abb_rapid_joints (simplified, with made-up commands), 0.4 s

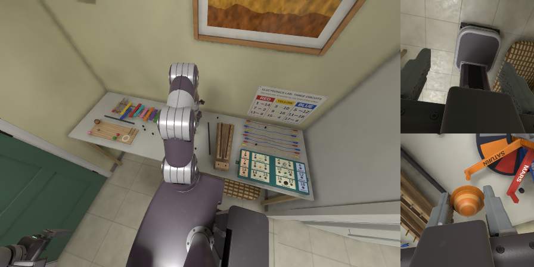R joints 79 29 38 86 1 26 -157, 138 -569 198, 0 1 -100, 98 -22 0, 43. L joints -5 22 13 110 0 35 4, 423 159 312, 0 0 -100, 0 -100 0, 94. Torso joints 841. Base. Head -75 58. Camera -41 -69 922, 14 -51 -85, -97 -26 0
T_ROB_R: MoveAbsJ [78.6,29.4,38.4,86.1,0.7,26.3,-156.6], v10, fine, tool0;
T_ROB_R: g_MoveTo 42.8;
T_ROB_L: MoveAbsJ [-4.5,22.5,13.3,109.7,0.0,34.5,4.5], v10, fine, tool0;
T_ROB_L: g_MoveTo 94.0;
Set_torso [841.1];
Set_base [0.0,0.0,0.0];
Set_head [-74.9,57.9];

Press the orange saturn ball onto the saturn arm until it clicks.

T_ROB_R: MoveAbsJ [78.4,32.7,40.4,85.0,0.9,21.9,-156.6], v80, fine, tool0;
T_ROB_R: g_MoveTo 32.9;
T_ROB_L: MoveAbsJ [-4.4,22.5,13.3,109.7,0.0,34.5,4.4], v10, fine, tool0;
